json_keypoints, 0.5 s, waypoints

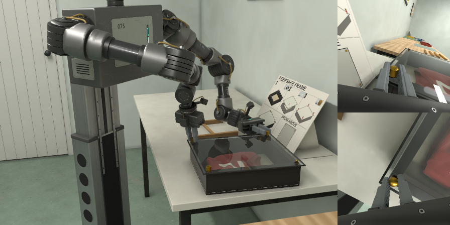R 286 148 101, -1 22 -98, 100 -3 -1, 17. L 502 373 102, 89 -45 1, -45 -89 1, 17. Base. Camera 1066 -993 639, -59 75 -29, 79 61 -4
{"right": {"points": [286.8, 121.3, 218.1, 267.4, 148.2, 101.3, 304.4, 147.0, 100.8]}, "left": {"points": [394.8, 426.8, 101.1, 493.6, 356.2, 102.0, 510.1, 388.9, 101.8]}, "base": [0.0, 0.0, 0.000]}

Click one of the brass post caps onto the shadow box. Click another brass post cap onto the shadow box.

{"right": {"points": [287.9, 121.4, 219.9, 273.4, 148.5, 103.1, 300.7, 147.6, 102.7]}, "left": {"points": [395.2, 426.1, 95.5, 496.2, 359.9, 96.4, 508.3, 383.8, 96.2]}}
